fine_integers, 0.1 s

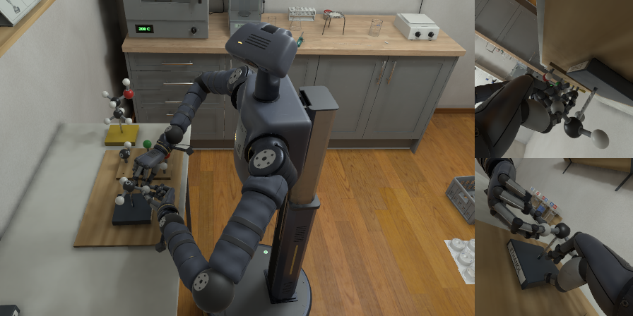R 454 -69 77, 38 43 -82, 53 63 57, 23, tips 14 28 125, 28 64 129, 6 67 128, -10 41 63, -21 40 57. L 431 8 119, 73 -68 4, 59 65 47, 19, tips 15 -34 123, 24 -69 126, 2 -68 126, -10 -43 56, -22 -42 51. Base. Camera 284 908 1038, -13 -75 -65, -99 14 4
45431,-6907,7744,9745,26357,8191,2290,1418,2778,12457,2771,6416,12873,551,6719,12772,-1006,4116,6334,-2119,3993,5738,43139,781,11874,8965,12494,-2089,1939,1496,-3387,12288,2413,-6884,12638,217,-6769,12599,-999,-4308,5597,-2180,-4220,5079,0,0,0

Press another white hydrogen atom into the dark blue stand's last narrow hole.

44707,-8045,9123,11312,24410,8549,7192,1416,239,12382,2597,8964,12703,546,9128,12615,-1007,4117,6528,-2103,3956,5889,41836,2181,11993,8636,12705,-2128,2511,1500,-3004,12282,2405,-7266,12633,170,-7106,12595,-1010,-4327,5577,-2129,-4134,5131,28,0,5
